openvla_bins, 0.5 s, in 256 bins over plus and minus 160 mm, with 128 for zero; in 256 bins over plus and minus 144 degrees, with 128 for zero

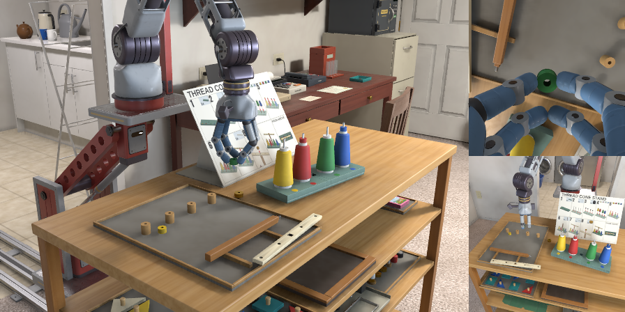R 5 -1 1228, 0 95 32, -94 -11 32, 16, tips 18 -15 146, 18 16 147, -18 8 144, -18 -7 144. Base. Camera 564, 0 -95 -32

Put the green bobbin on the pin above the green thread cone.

189 83 190 128 123 126 1 128 128 128 128 128 128 128 129 128 128 128 128 128 128 128
